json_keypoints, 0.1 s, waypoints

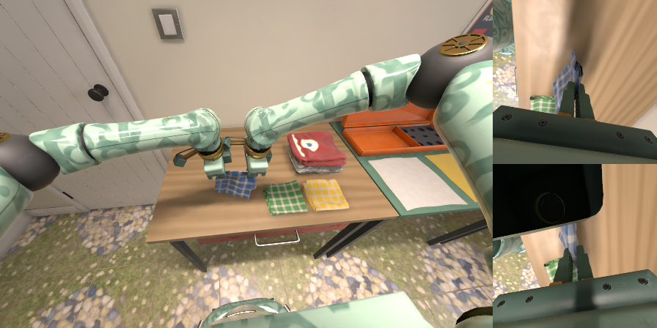R 491 -70 922, 14 11 -98, 99 1 14, 9. L 496 21 927, 15 -12 -98, 99 1 15, 5. Base. Head -8 48. Camera 154 -11 1346, 66 -9 -74, -14 -99 0
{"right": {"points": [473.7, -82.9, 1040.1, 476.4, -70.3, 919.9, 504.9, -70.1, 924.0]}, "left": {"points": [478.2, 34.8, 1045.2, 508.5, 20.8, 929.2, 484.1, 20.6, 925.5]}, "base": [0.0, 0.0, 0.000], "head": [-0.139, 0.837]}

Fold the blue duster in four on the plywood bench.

{"right": {"points": [467.4, -83.9, 1035.1, 486.1, -71.4, 916.5, 511.3, -71.4, 923.4]}, "left": {"points": [472.6, 33.3, 1040.1, 514.9, 20.3, 928.1, 495.7, 20.2, 922.7]}, "base": [-0.2, 0.1, 0.000], "head": [-0.150, 0.846]}
